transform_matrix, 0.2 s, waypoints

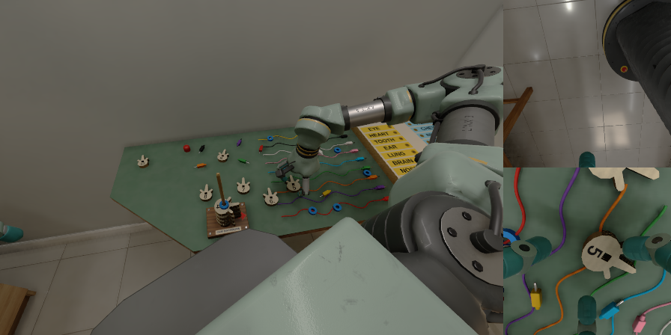R 321 -384 53, 0 0 -100, 88 -48 0, 65, tips 0 -41 143, 35 21 143, -35 20 142. L 348 240 340, 0 0 -100, 0 -100 0, 142, tips 0 82 147, 71 -41 147, -71 -41 147. Base. Head -34 50. Camera 88 -44 598, 53 -36 -77, -56 -83 0
right matrix: 0.479 0.878 -0.003 0.321 0.878 -0.479 0.003 -0.384 0.001 -0.004 -1.000 0.053; gripper: 0.065; thumb: 0.000 -0.041 0.143; index: 0.035 0.021 0.143; middle: -0.035 0.020 0.142
left matrix: 1.000 0.001 0.000 0.348 0.001 -1.000 0.000 0.240 0.000 0.000 -1.000 0.340; gripper: 0.142; thumb: 0.000 0.082 0.147; index: 0.071 -0.041 0.147; middle: -0.071 -0.041 0.147
base: 0.000 0.000 0.000
head: -0.599 0.877

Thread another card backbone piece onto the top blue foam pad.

right matrix: 0.479 0.878 -0.003 0.321 0.878 -0.479 0.003 -0.383 0.001 -0.004 -1.000 0.048; index: 0.035 0.020 0.143
